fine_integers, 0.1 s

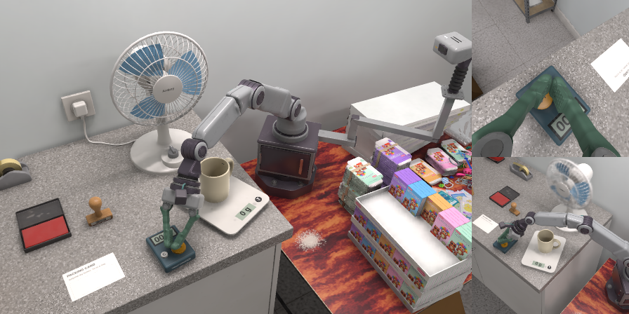R 661 -159 57, 68 -3 -73, -4 -100 0, 0. Camera 1225 142 845, -74 -20 -65, -27 96 1
66130,-15947,5743,29062,-616,11442,0

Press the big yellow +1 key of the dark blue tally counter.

65187,-15177,5044,29075,-596,11414,20
